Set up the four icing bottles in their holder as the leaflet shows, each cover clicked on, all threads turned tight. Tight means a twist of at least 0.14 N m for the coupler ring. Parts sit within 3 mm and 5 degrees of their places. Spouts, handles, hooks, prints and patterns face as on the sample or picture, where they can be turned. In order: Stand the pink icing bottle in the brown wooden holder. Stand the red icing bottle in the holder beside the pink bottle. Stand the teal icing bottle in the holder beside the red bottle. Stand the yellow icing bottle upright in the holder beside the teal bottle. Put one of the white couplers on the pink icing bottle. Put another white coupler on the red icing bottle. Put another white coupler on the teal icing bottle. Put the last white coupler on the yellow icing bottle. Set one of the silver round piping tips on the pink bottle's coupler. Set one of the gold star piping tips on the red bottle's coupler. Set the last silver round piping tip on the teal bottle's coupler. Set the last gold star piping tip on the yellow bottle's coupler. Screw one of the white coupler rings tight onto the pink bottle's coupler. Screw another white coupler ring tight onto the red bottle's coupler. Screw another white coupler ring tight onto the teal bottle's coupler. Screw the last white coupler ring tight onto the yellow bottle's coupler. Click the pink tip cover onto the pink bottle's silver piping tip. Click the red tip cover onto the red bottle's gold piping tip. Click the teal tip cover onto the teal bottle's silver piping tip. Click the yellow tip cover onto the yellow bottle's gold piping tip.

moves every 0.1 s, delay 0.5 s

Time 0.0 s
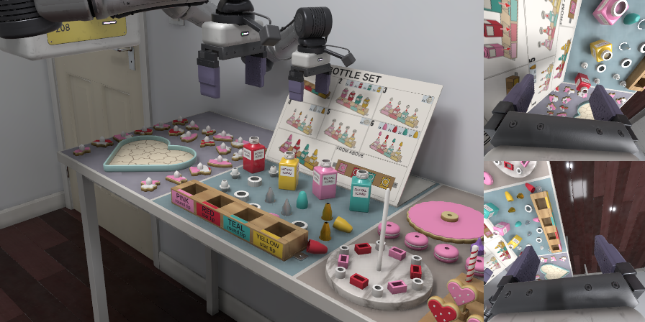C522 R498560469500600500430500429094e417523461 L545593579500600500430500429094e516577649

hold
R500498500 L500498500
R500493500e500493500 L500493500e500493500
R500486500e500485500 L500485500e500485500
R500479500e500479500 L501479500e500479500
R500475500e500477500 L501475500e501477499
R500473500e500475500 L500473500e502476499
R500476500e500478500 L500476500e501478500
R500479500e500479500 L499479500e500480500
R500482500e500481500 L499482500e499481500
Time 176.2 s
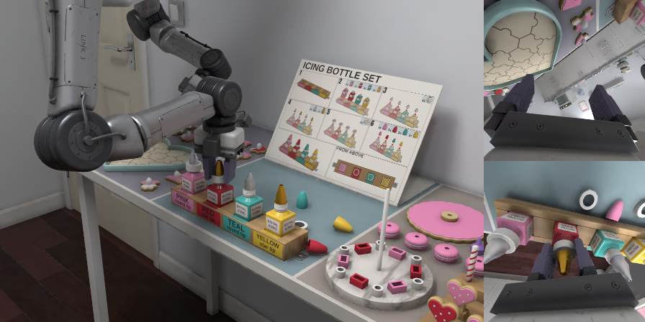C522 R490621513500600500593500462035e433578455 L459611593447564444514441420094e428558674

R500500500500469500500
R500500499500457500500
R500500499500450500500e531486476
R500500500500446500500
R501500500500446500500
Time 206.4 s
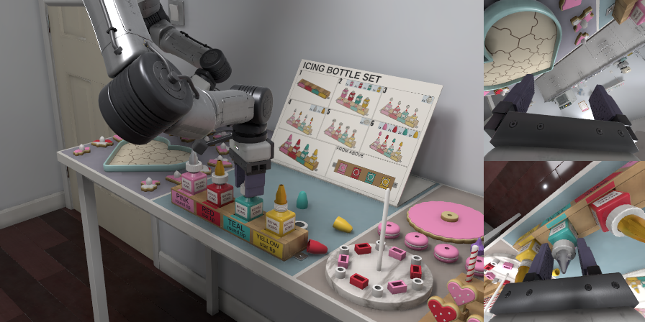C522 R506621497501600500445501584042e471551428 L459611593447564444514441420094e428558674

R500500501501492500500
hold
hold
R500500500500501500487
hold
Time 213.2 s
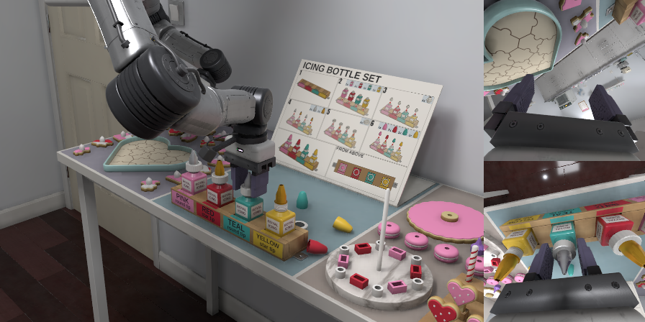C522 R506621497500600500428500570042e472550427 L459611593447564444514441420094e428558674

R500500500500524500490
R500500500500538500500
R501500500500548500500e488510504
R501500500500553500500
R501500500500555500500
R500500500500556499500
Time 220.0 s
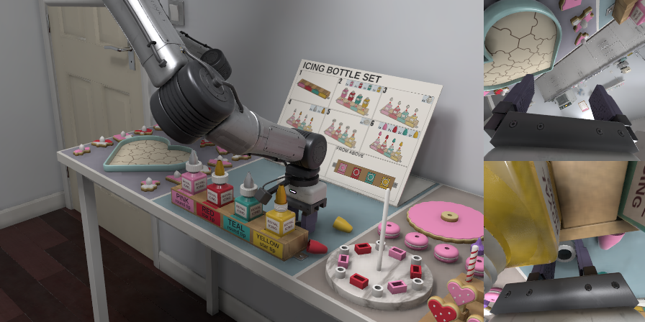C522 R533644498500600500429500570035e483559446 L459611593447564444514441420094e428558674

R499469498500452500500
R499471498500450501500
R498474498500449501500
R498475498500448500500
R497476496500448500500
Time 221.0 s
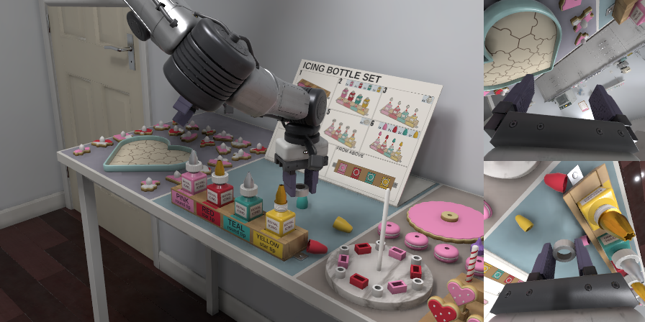C522 R532618496501600500414501449035e491539433 L459611593447564444514441420094e428558674

R487487482500449500500
R485494478500451500500
R485502478500458500500
R487507482500468500500
R492506489500482501500
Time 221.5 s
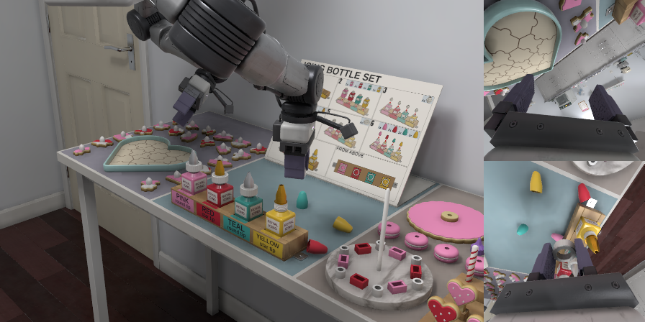C522 R529608492500600500482500402035e494529428 L459611593447564444514441420094e428558674

R496503495499492500500
hold
hold
hold
hold
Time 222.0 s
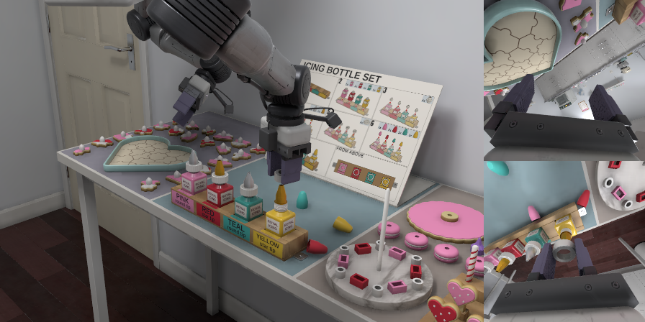C522 R521607482500600501555500416035e488520419 L459611592447564444514441420094e428558674

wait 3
R500510500
R501519500
R501522501
R502520500
R500513500
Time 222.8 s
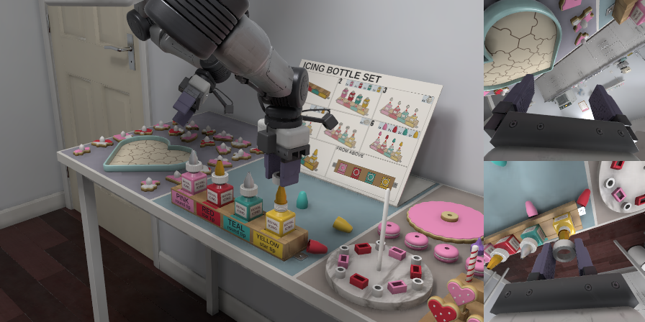C522 R521608482500600500557499418035e488520419 L459611593447564444514441420094e428558674

R498504501
R498500499
R499500497
R501500498
hold
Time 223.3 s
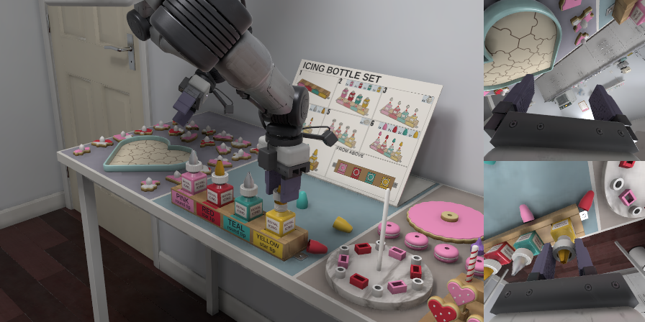C522 R522617482500600500557500418035e489525422 L459611593447564444514441420094e428558674

R502500501
R501500502
R500500501
R499501500
R499503499
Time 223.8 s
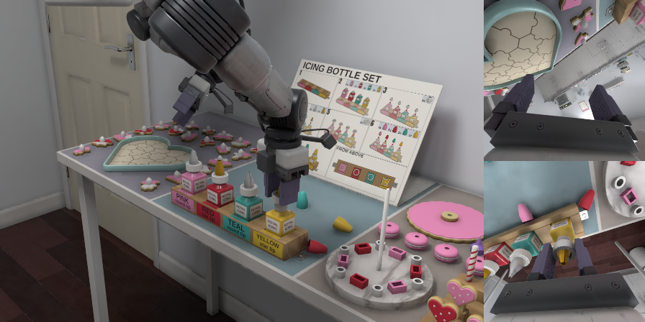C522 R521617481500600500557499418035e489525422 L459611593447564444514441420094e428558674

R499504500
R500503500
hold
R500500500
hold
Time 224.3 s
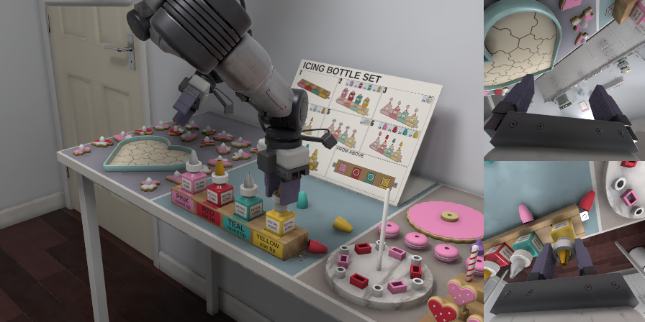C522 R521618481500600500557499418035e489526422 L459611592447564444514441420094e428558674

hold
R500503500
R500505500501502500500
R500504500501515500500
R500502500500531500500e497505500
R500502500500545500500
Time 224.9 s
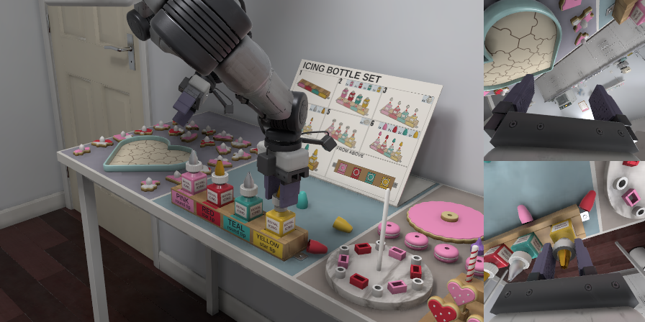C522 R521619482500600500557499418035e489526422 L459611593447564444514441420094e428558674

R500502500500554500500
R500502500500558500500
R500502500500559500500
R499502500500559500500
R499502499500559500500
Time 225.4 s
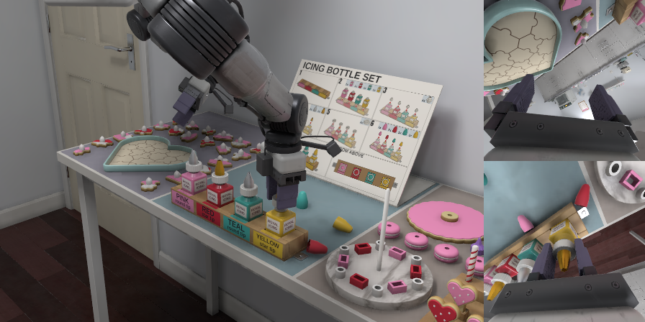C522 R521619482500600500520500402035e487528422 L459611592447564444514441420094e428558674

R500502499500559500500
R500502499500559500500e491509500
R500502499500559500500
R500502499500559500500
R500502499500559500500
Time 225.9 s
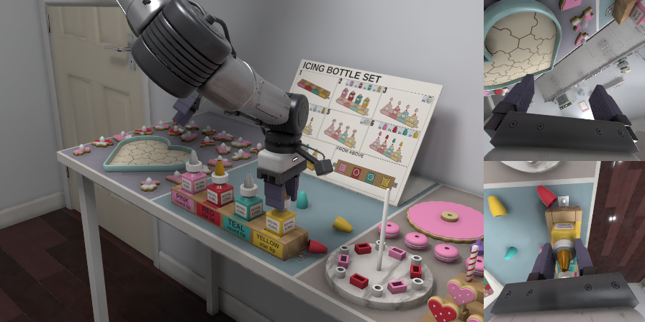C522 R521620482500600500424500435035e481535422 L459611593447564444514441420094e428558674

R500502499500559500500
R500502499500559500500
R500502499500560500500
R500502500500559500500
R500502500499559500500
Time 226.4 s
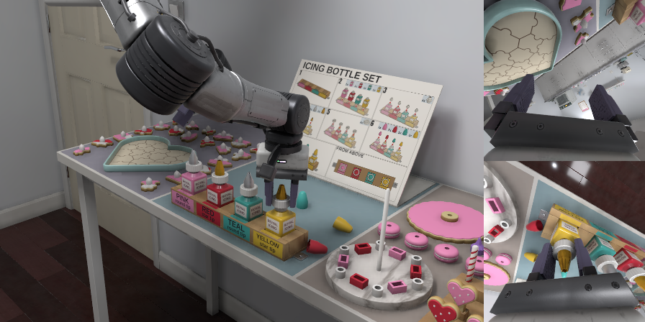C522 R521620482500600500407500536035e476541422 L459611593447564444514441420094e428558674

R500502499500559500500e490511504
R500501499500559500500
R500501499500558500500
R500501500499559500500
R500501500499559500500
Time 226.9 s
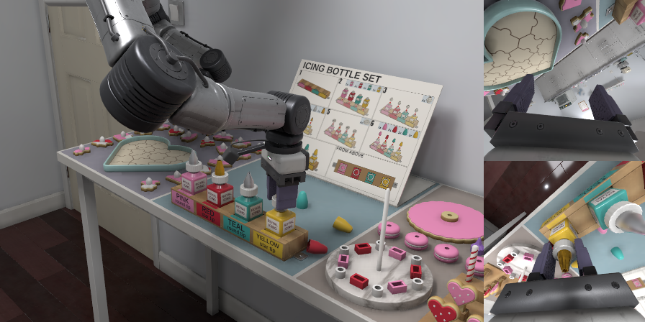C522 R521620482500600500488500599035e469548424 L459611592447564444514441420094e428558674

R500501500500558500500
R500501499500558500500
R500501499500558500500
R500501500500558500500e487516513
R500501500499557500500
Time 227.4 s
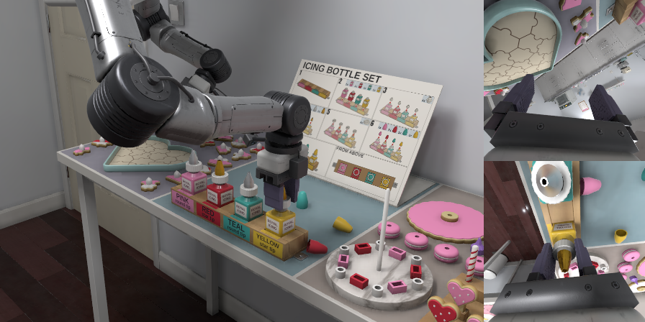C522 R521620482500600500582500558035e463555427 L459611593447564444514441420094e428558674

R500501500500550500500
R500501500500540500500
R500501499500523500500e491510512
R500501499500508500500
hold
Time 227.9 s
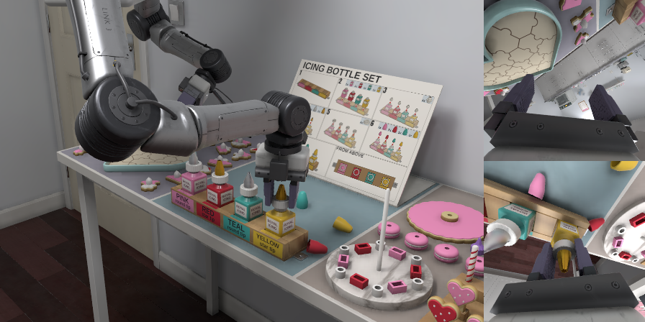C522 R521620482500600500594500466035e457562432 L459611593447564444514441420094e428558674

hold
R500501500500500500510
R500501500500500500508
hold
hold
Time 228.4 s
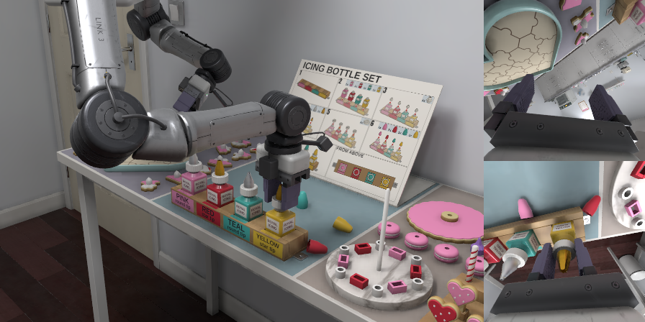C522 R521620482500600500567500426035e452568439 L459611593447564444514441420094e428558674

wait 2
R500500500500491500500
R500500500500476500500
R500500499500462500500
R501499500500452500500
R500499500500447500500
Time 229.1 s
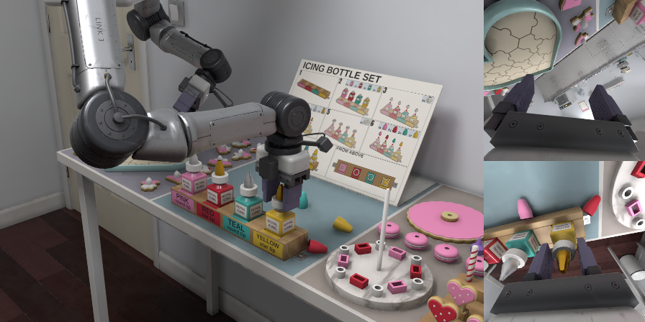C522 R521620482500600500567500426043e452568439 L459611592447564444514441420094e428558674

R500500500500446500500
R500500500500446500500
R500500500500446500500
R500500500500446500500
R500500500500446500500
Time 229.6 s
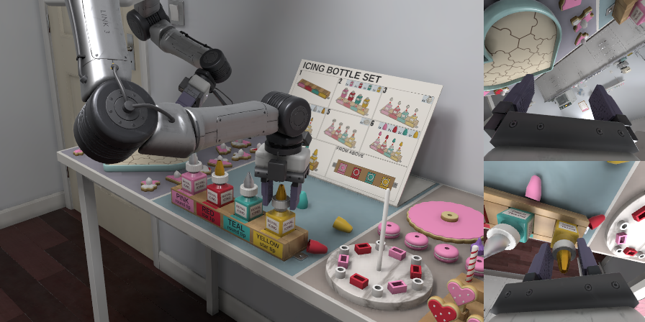C522 R521620482500600500599500487043e457561432 L459611593447564444514441420094e428558674

R500500500501446500500
R500500500501446500500
R500500500500446500500
R500499500500445500500
R500499500500446500500e513485494
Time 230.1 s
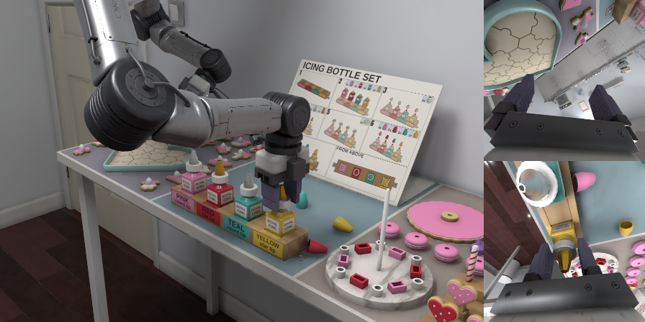C522 R521620482500600499564500577043e464554427 L459611592447564444514441420094e428558674

R500500500500446500500
R501500500500446500500
R500500500500446500500
R500500500500445500500
R500500500500446500500
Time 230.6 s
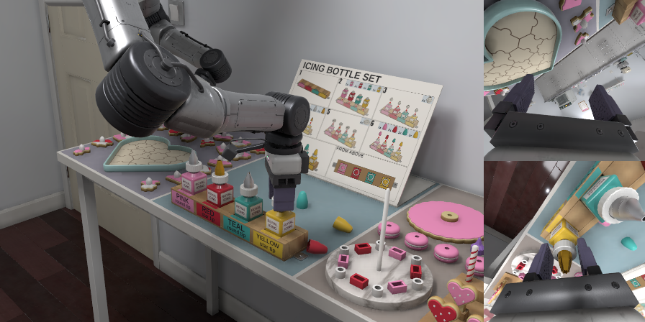C522 R521620482500600500469500595043e470547424 L459611593447564444514441420094e428558674

R500500500500449500500
R500500500500456500500
R500500500500469500500
R500500500500486500500
hold
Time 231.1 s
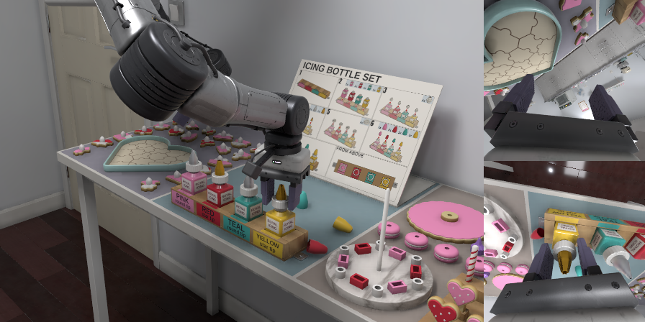C522 R521620482500600500403500525043e476541422 L459611593447564444514441420094e428558674

hold
R501499500500500500487
hold
R500500500
hold
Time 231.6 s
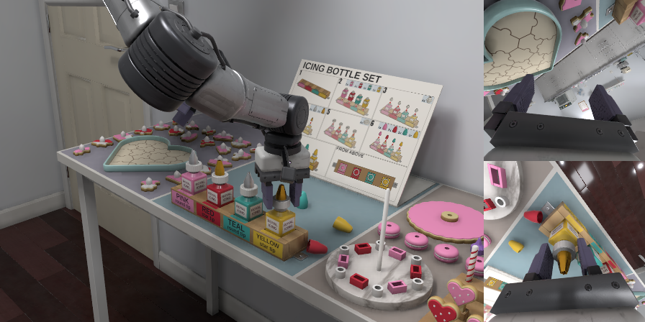C522 R521620481500600500402500478043e478538422 L459611593447564444514441420094e428558674

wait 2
R500500500500503501494
R500500500500516501500
R500500500500531500500
R499501500500544500500
R500501500500552500500e492509501
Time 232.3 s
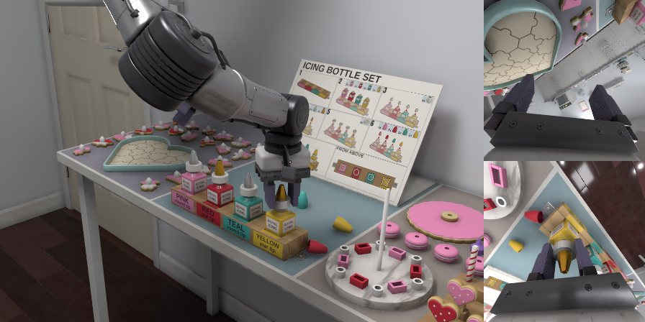C522 R521620481500600500402500478035e478538422 L459611592447564444514441420094e428558674

R500501500500556500500
R500501500500557500500
R500501500500558500500
R500501500500558500500
R500501500500558500500
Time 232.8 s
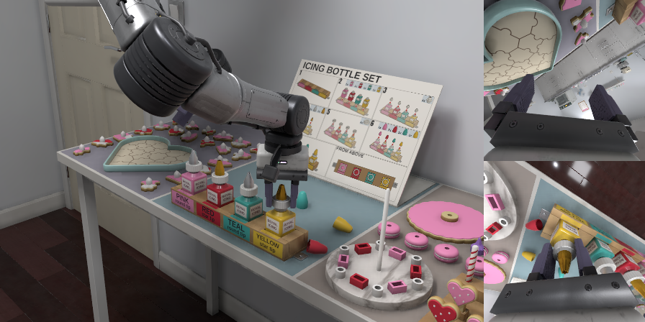C522 R521620481500600500404500529035e475542422 L459611592447564444514441420094e428558674

R501501500500557500500
R501501500500557500500e490511505
R500501500500557500500
R500501499500558500500
R500501499499558499500
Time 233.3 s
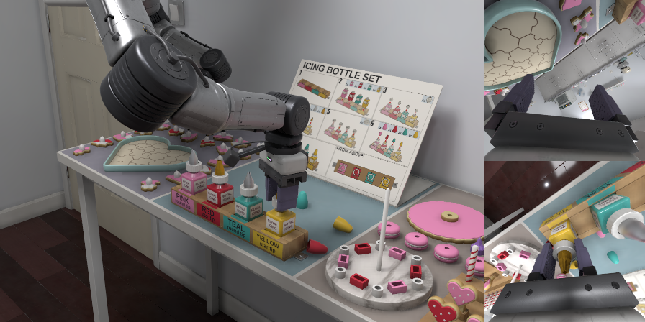C522 R521620482500600500479500598035e469548424 L459611593447564444514441420094e428558674

R500501500499557500500
R501501500500557500500
R500501500500557500500
R500501499500558500500
R500501500500558500500e486516515
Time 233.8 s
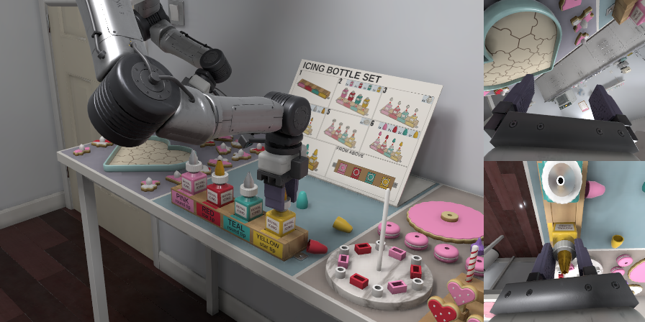C522 R521620482500600501575500566035e463555428 L459611593447564444514441420094e428558674

R500501500499556500500
R501500500499548500500e481525529
R501500500500538499500e472537550
R500501500500523499500e477529544
R499501500499509500500
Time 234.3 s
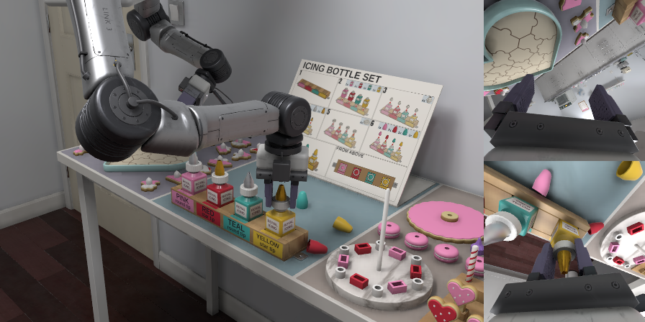C522 R521620482500600501594501467035e455564435 L459611593447564444514441420094e428558674

R500500499
R500500499500500500500
hold
R500500499499499500510
R500501499499499500508
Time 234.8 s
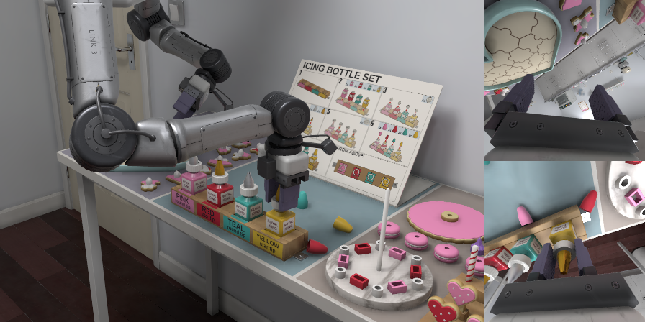C522 R521620482500600500552500415035e445576451 L459611593447564444514441420094e428558674

hold
hold
R501499501500498500500
R501499501500486500500
R500500500500470500500
